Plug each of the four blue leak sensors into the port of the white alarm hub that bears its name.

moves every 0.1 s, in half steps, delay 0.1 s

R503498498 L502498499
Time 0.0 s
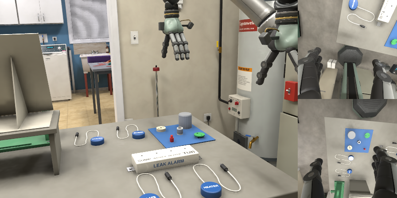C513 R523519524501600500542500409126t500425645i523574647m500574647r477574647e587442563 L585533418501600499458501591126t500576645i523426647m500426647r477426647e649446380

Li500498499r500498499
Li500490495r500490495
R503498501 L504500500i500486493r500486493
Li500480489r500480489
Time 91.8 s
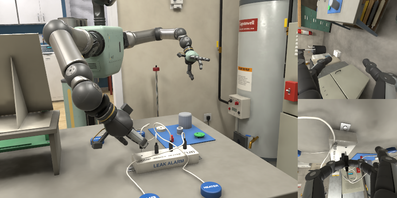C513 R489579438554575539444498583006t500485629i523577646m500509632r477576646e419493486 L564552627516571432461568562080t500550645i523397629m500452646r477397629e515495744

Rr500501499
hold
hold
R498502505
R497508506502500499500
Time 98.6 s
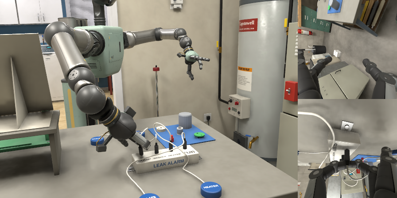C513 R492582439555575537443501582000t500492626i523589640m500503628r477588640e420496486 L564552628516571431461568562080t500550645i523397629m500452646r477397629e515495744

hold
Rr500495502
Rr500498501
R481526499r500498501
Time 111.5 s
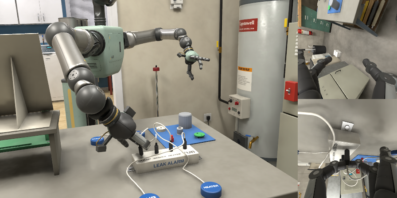C513 R491582439555575537442502582000t500493626i523586642m500503628r477577645e421496486 L564552629516571431461568561080t500550645i523397629m500452646r477397629e515495743

R471534493
R469534494
hold
R468534493
R467534491
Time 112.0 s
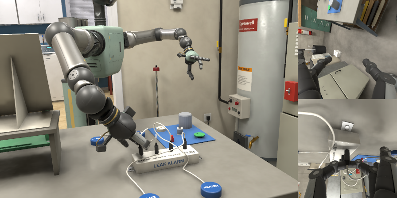C513 R491582439555575537442502582000t500492626i523586642m500503628r477577645e420496486 L564552628516571431461568561080t500550645i523397629m500452646r477397629e515495743

R469534490
R470534492
hold
hold
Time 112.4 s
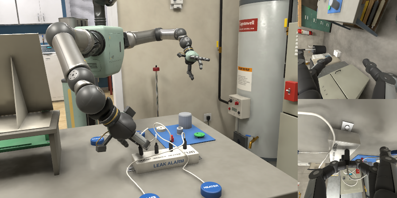C513 R491582439555575537442502582000t500492626i523586642m500503628r477577645e421496486 L564552629516571431461568561080t500550645i523397629m500452646r477397629e515495743

R468534493
hold
hold
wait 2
R477522497t500519486i500502499m500472474r500503499
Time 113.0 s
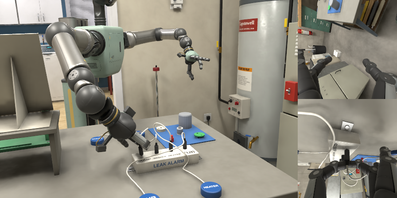C513 R491582439555575537442502582000t500492626i523586642m500503628r477577645e420496486 L564552628516571431461568561080t500550645i523397629m500452646r477397629e515495743

R486510499t500508494i500507495m500486489r500512494
R491504500t500495501i500514490m500505500r500518489
R494498501t500490503m500513503r500519487
R494496501t500490503i500511491m500515503r500514490
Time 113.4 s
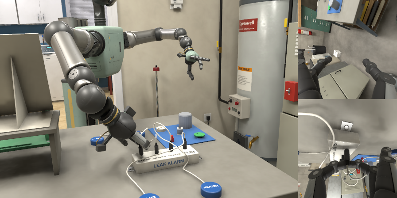C513 R491582439555575537444500583000t500490627i523593637m500504627r477591638e419494486 L564552627515571431461568562080t500550645i523397629m500452646r477397629e515495743

R494496501t500491502m500514503r500508494
R495494503t500496501m500506501r500504497
R493492504t500499500i500504496m500501500
R493494504m500498500r500501499
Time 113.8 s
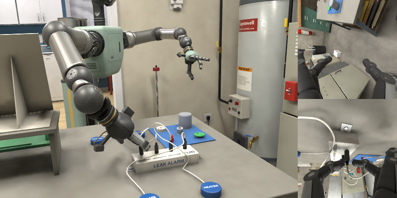C513 R490581439555574538444500583020t500481629i523599632m500519631r477602630e419494486 L564552627516571432461568562080t500550645i523397629m500452646r477397629e515495743

R494496501i500504496
R494498501i500502498
Rr500502498
hold
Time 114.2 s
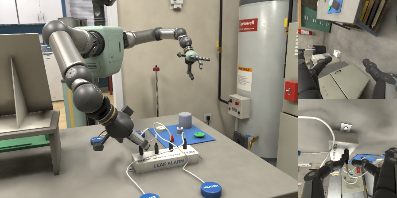C513 R490581439555574538444500583018t500482629i523598633m500517631r477601631e419494486 L564552627516571432461568562080t500550645i523397629m500452646r477397629e515495744

hold
Rt500503500i500504496m500496500r500502498
Rt500505500m500495500
R500498504m500494500
Rt500504500m500494500
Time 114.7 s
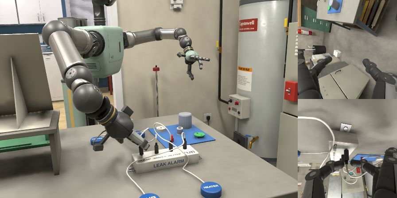C513 R490581439555574538444500583010t500485629i523598633m500513631r477600632e419494486 L564552627516571432461568562080t500550645i523397629m500452646r477397629e515495744

Rt500503500m500494500
Rt500504500i500505496m500494500
Rt500499499m500499499
Rt500507494i500503498m500487490r500501499
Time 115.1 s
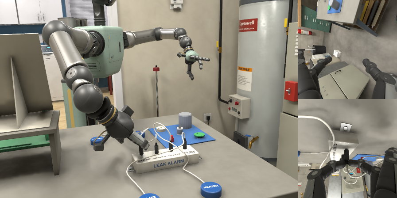C513 R490581439555574538444500583004t500487630i523600632m500509632r477600632e419494486 L564552627516571432461568562080t500550645i523397629m500452646r477397629e515495744

Rt500515488i500498501m500476479r500498501
Rt500520484i500494505m500470471r500495504
Rt500522483i500494505m500470471r500494504
Ri500494505m500470471r500496503
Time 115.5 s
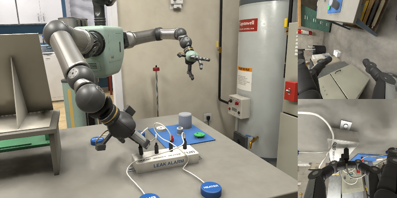C513 R491581439555574538443500582000t500492626i523597634m500502628r477592638e419494486 L564552628516571432461568562080t500550645i523397629m500452646r477397629e515495744

Rt500521484i500494505r500498502
Rt500522483i500495504m500469469
Rm500469468r500499500
Ri500498502
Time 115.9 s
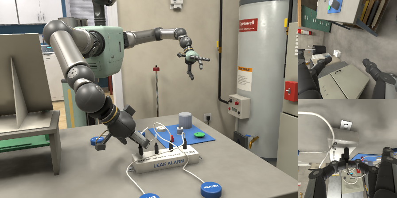C513 R491581439555574538443500582000t500492627i523591639m500502629r477590640e419494486 L564552628516571432461568562080t500550645i523397629m500452646r477397629e515495744

R488502500t500522482m500468467r500497502
R488508500r500495503
R486512499i500498501
R486516499i500497502r500498501
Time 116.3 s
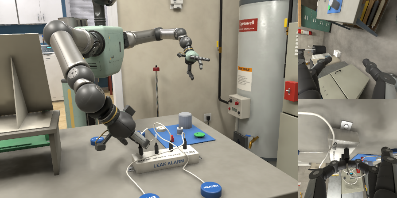C513 R491581439555574538443501582000t500492627i523588640m500503629r477585642e419494486 L564552628516571431461568562080t500550645i523397629m500452646r477397629e515495744

R485520497i500497502r500498501
R485522497
R483524498i500499500r500498501
R482528496
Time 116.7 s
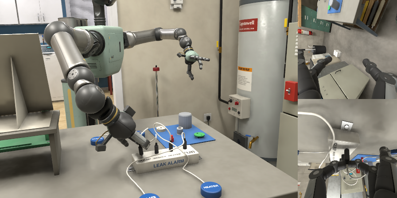C513 R491582439555574537443501582000t500492627i523585642m500503629r477583643e420495486 L564552628516571431461568562080t500550645i523397629m500452646r477397629e515495744

hold
Ri500497501r500499500
Ri500496502
Ri500495502r500498501
Ri500495502r500497501
hold
